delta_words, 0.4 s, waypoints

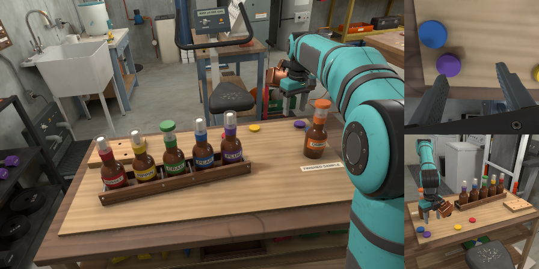R 291 458 792, 0 100 0, -94 0 -34, 58. Camera 553, -5 56 83, 100 8 0

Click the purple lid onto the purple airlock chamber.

R right 37 down 39 away 20 tipaway 0
